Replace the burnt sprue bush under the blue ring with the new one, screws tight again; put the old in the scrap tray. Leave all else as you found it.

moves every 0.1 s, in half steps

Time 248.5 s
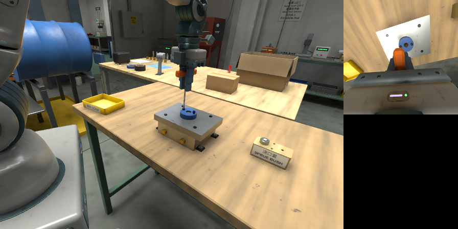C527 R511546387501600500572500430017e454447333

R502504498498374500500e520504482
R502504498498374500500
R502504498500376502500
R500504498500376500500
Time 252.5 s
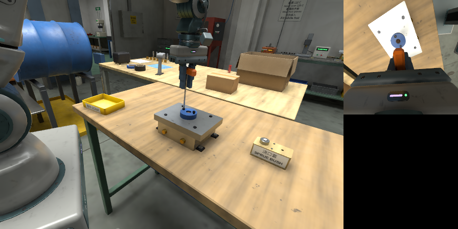C527 R511544386500600500412499453017e449447338

R500500500500616498500
R500498500500576500500
R500498500500530500500
hold
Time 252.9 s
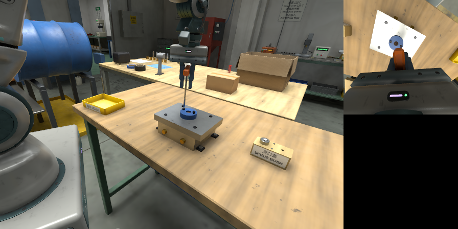C527 R511544387500600500402500518017e447447339

hold
R500502500
R500506500
R500510500
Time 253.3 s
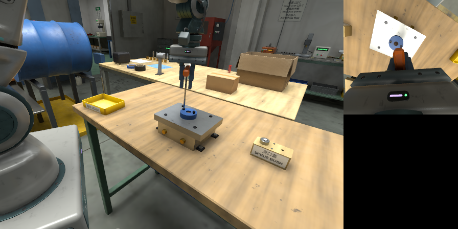C527 R511544386500600500402500517017e447447339

R500512500500492500500
R500510500500452500500
R500504498500406500500
R500504498500380500500
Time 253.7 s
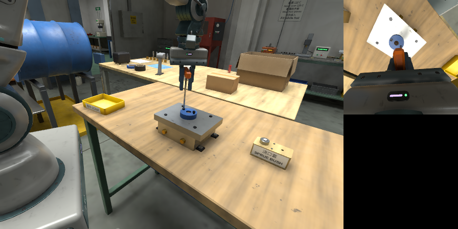C527 R511546387501600500401501485017e449447339

R500504498500376502500
R500504498498376500500
R500504498498374500500
R500504498498374500500
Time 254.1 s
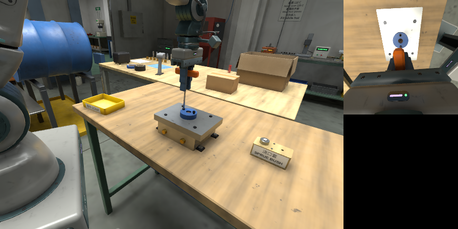C527 R511546387501600500439501420017e451446336

R500504498498374502500
R502504498498374502500
R500504498500374500500
R500504498500374500500
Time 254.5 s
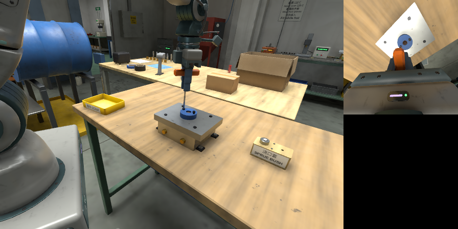C527 R511546387500600500534500406017e453447333

R500504498500374500500
R502504498498374500500
R502504498498374500500e520504484
R500504498498374500500
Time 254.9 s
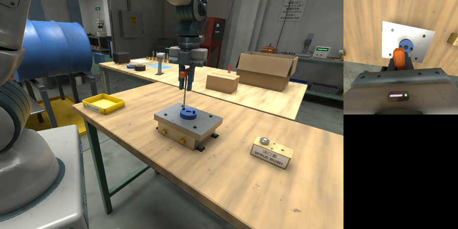C527 R511546387500600500595500468017e456447330

R502504498498374500500
R500504498498374500500
R502504498498376500500
R502504498500376500500
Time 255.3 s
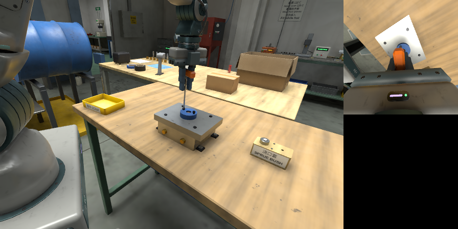C527 R511546387500600500585500553017e459447327

R502504498500374502500
R500504498498374500500
R500504498498374500500
R500504498500374500500
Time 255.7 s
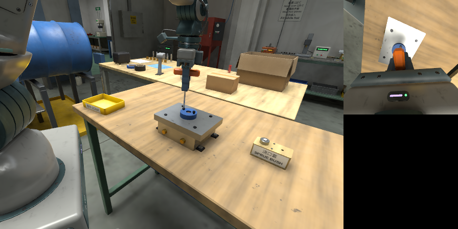C527 R511546387500600500524500597017e462448324

R500504498500382502500
R500504498500424500500
R500504498500468500500
hold
